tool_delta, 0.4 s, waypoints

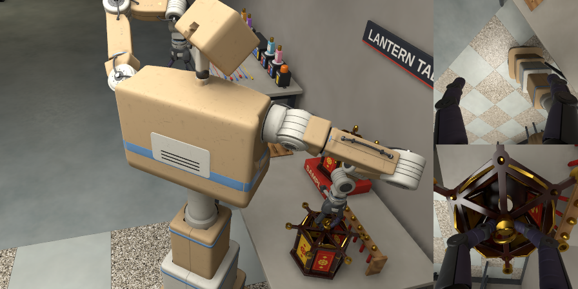R 434 1027 832, 0 100 1, 96 0 28, 22, tips 0 -21 146, 0 18 146. L -132 686 1305, 0 100 0, 90 0 -44, 126, tips 0 75 146, 0 -74 147. Base. Camera 1231, 1 62 79, 100 -2 0

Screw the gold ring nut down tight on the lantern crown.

R499500500500500500512t500493500i500508500 L500501500 B500500500
